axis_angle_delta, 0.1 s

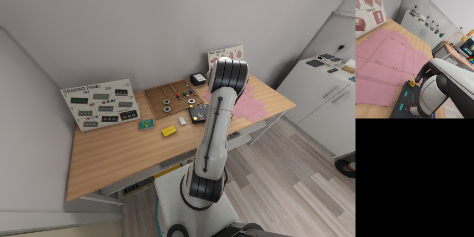R 522 -486 74, -1 1 -100, -27 -96 -1, 20, tips 24 38 155, 24 96 156, 9 61 105, -14 57 94, -31 55 85. Base. Camera 11 125 732, 58 -25 -78, -40 -92 0

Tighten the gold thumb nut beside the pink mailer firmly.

position: -0.4 -2.0 -1.0; rotation: -0.16 0.01 -0.99 4.2; gripper: 2.0; thumb: 0.0 0.0 0.0; index: 0.0 0.0 0.0; middle: 0.0 0.0 0.0; little: 0.0 0.0 0.0
base: 0.0 0.0 0.0
